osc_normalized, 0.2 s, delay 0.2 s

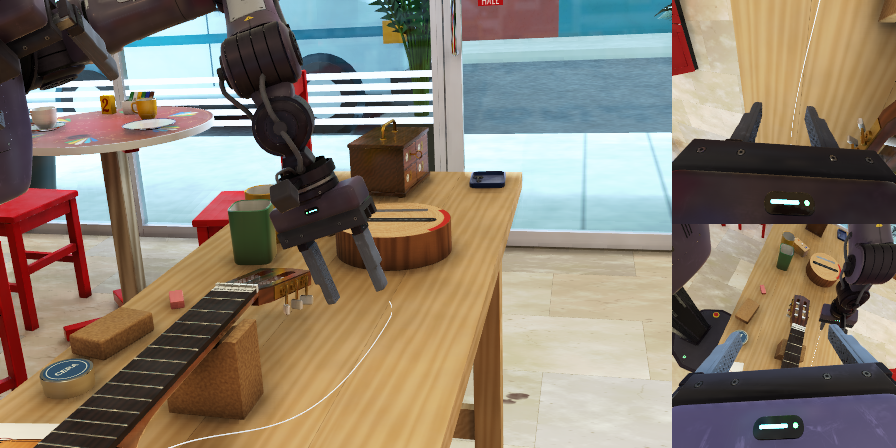R 393 -101 365, -12 75 -65, 85 42 33, 110. L 580 142 94, 33 6 -94, -94 -9 -34, 54. Camera 976 -691 463, -43 85 -30, 90 43 -7

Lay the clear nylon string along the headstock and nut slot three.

[0.002, 0.001, -0.001, 0.000, 0.000, 0.000, -1.00, 0.008, -0.003, -0.183, -0.035, 0.213, -0.022, 0.16]
